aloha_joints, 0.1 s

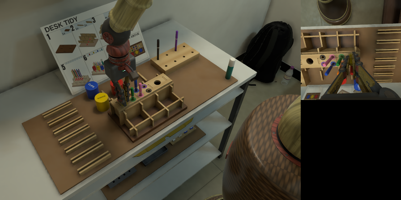R joints -2 24 36 87 0 32 23, 597 19 913, 0 0 -100, 36 93 0, 7. Torso joints 309. Base. Camera 182 521 1604, 35 -58 -74, -86 -51 -1
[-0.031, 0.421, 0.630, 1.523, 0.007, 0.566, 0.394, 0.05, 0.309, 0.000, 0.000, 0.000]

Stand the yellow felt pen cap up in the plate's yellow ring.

[-0.031, 0.425, 0.632, 1.521, 0.008, 0.563, 0.393, 0.00, 0.309, 0.000, 0.000, 0.000]
